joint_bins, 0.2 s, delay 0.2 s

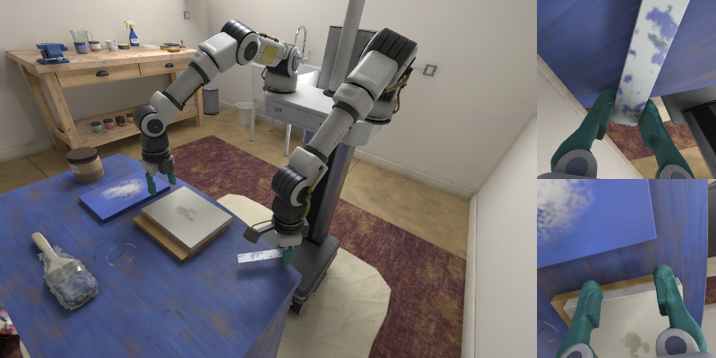R joints -8 69 -19 62 22 52 76, 588 -204 907, 0 0 -100, -100 -1 0, 50. L joints 13 64 18 78 -29 43 -25, 544 192 885, 0 5 -100, -67 -74 -4, 18. Torso joints 740. Camera 892 350 1357, -69 -44 -57, -59 80 9

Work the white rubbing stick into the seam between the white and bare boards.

125 129 128 129 128 127 131 177 128 132 132 120 122 133 104 2 128
